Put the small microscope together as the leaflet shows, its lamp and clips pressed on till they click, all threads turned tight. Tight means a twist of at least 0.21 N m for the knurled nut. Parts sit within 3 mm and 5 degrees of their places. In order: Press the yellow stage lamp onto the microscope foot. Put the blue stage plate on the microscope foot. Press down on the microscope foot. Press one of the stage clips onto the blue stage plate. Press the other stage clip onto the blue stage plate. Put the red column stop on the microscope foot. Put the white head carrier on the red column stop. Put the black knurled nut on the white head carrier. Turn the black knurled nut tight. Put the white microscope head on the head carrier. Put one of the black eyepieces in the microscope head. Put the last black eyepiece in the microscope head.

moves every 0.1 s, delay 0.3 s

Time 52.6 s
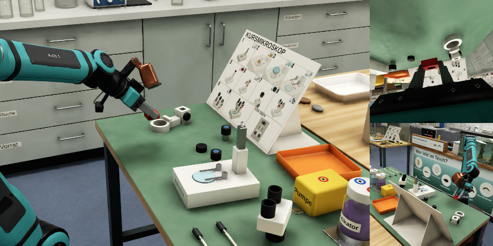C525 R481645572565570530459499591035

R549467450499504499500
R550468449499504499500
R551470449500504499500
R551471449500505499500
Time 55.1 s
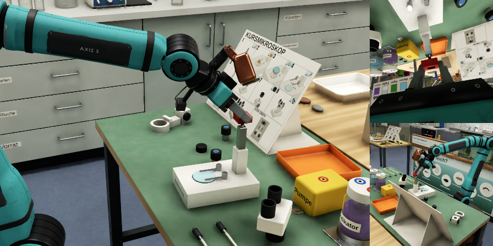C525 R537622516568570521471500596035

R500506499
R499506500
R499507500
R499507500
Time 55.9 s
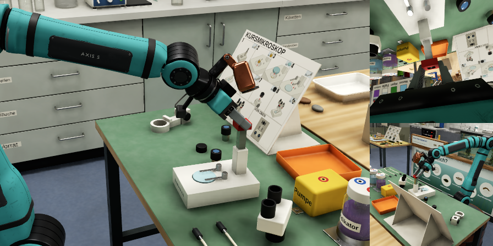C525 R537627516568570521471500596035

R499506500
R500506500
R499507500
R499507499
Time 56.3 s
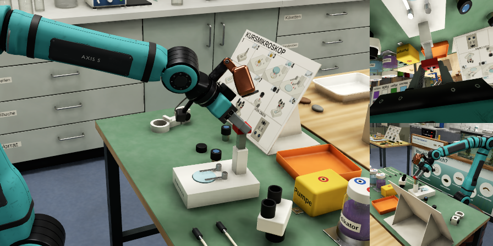C525 R537629516568570521471500596035

R499507499
R499506499
R499506500
R499506500
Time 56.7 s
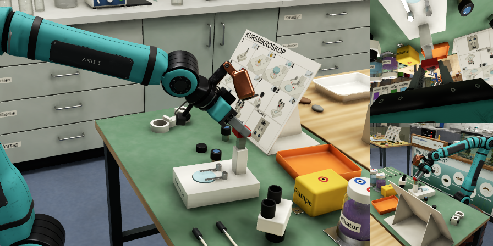C525 R537632516568570521471500596035

R500506500
R500507499
R499507499
R499507499
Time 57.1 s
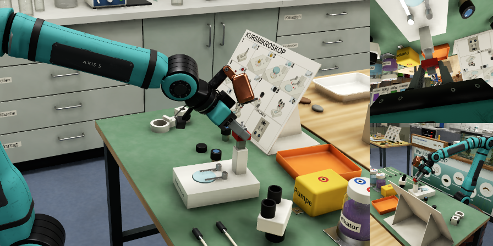C525 R537634516568570521471500596035

R499507500
R499506500
R499506500
R499506499
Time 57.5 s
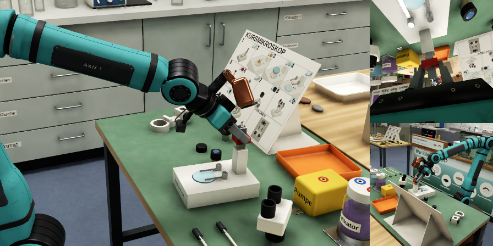C525 R537636516568570521471500596035

R499506499
R499507499
R499506500
R499505500
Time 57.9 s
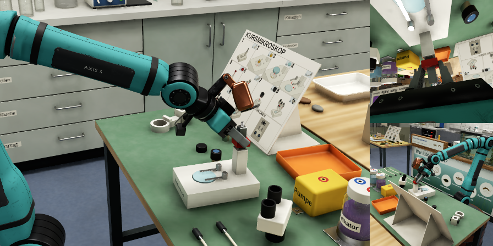C525 R537639516568570521471500596035

R499503500
hold
hold
R499499499
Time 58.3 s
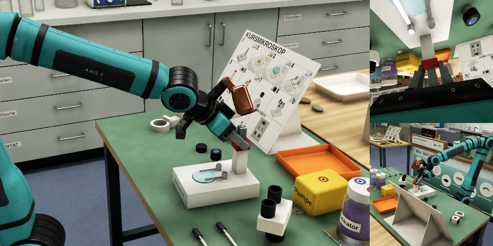C525 R537641516568570521471500596035

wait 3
R499499500500500500513
hold
R499498500
R491491497
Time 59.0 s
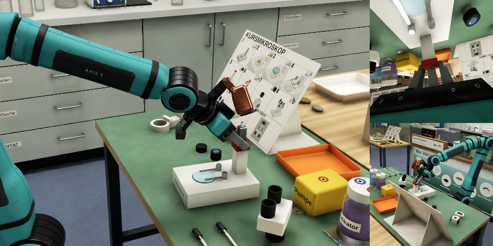C525 R537641516568570521471500596048

R481481494
R469475496
R461475503500499500500
R456482519500497500500
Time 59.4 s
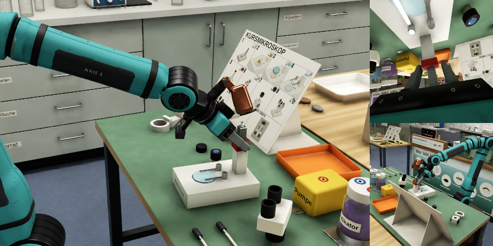C525 R535639516568570521471500596048

R453491534500495500534
R453499548500493500500
R456504556500492500500
R460508562500491500500
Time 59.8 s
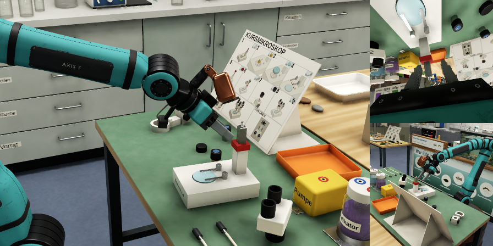C525 R523633520568570522469500595049

R464511565500490500500
R468513568501490500500
R471514569501490501500
R475515570501491501500
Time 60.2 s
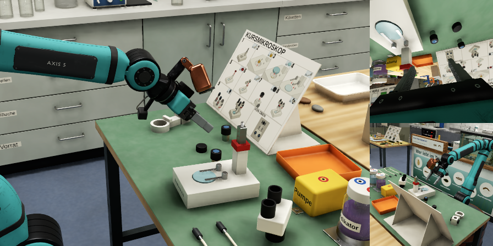C525 R510635538566570528461501592082

R477515571501491501500
R480516573501490500500
R482517574501490500500
R485518574501490500500
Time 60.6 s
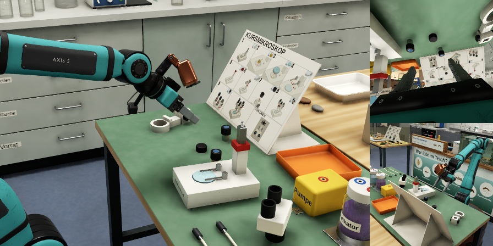C525 R502639559563570534453501588082

R488518574501490500500
R490519574501490500500
R493519573501491500500
R496520571501492500500
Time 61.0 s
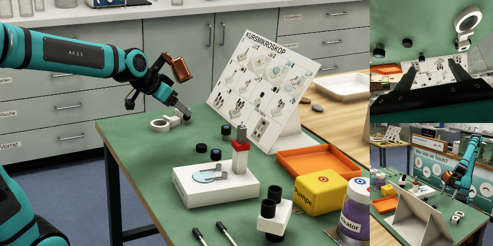C525 R497645582560570540444501583082

R500521566501493500500
R502522552
R504520536
R503514520
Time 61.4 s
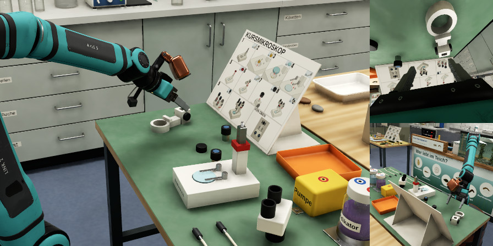C525 R496651604556569545437501578082

R502508509
hold
hold
hold
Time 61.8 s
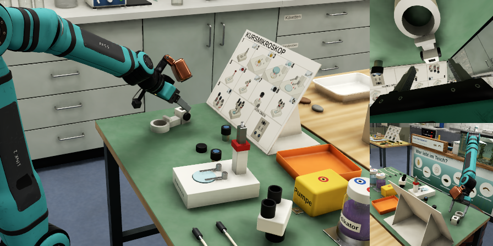C525 R497656613555569546435500576082

R504510503
R507519507
R509525509
R509523508
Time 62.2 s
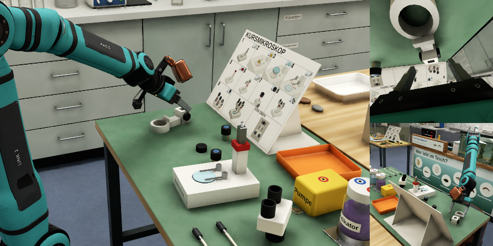C525 R497657613555569547435500576082

R506517505
R505512503
R503507502
hold
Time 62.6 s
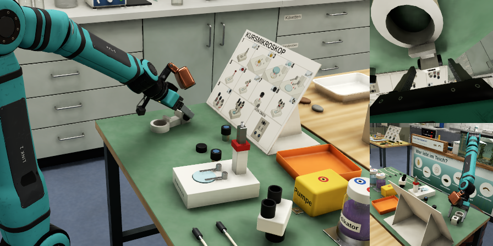C525 R500665616555569547435500576082

hold
R500499500500500500460
R499499499500500500460
R499499499500500500460
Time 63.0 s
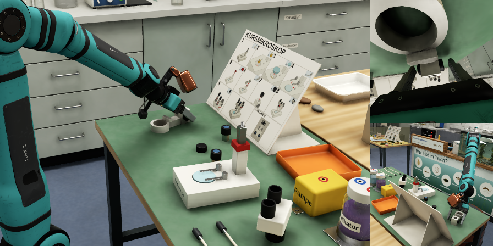C525 R501667617555569547435500576082

R499499499500500500460
R500499499500500500490
R500499500500500500490
R500499500500500500490
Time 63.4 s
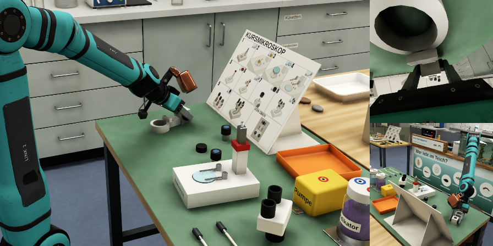C525 R501667617555569547435500576056

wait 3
R499499499
hold
hold
R502485494
R505471486
R510459472500502500500
R514454459500505500500
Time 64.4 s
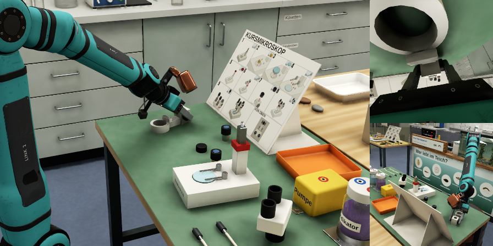C525 R501667617555569547435500576056

R518456449500507500500
R521459443499508500500
R522462439499508500500
R523464438499509500500
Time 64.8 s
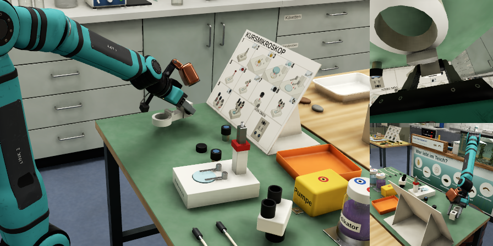C525 R504655608556569545437500578056

R523465437500509500500
R523466436500509500500
R523468436500509500500
R523469435499509500500
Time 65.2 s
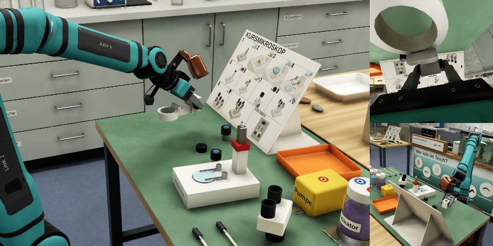C525 R511644590559570540444500583056

R524470435499509499500
R524471434499509499500
R524471434499509499500
R524472433499509500500
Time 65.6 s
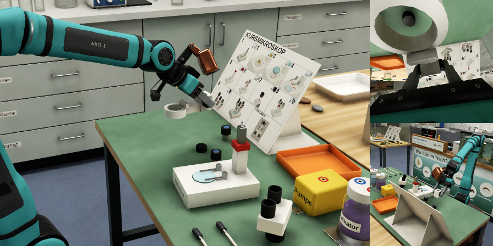C525 R518634570563570535452499588056

R524472433500509500500
R524473433500509500500
R524475433500509500500
R524477433499509500500
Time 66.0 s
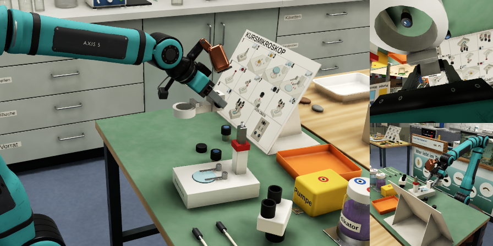C525 R526626550566569529460500591056

R523481437499507500500
R520486444499505500500
R515495458
R509503473
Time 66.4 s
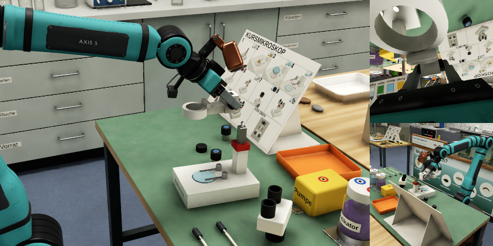C525 R533618530568569524468499595056

hold
R501504494
R500501498500501500500
hold
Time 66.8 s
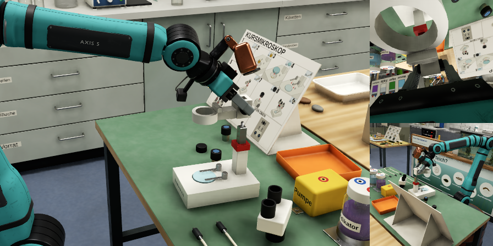C525 R538617517569569521471500596056

R499499499
R499498499
R499499499
R500501499
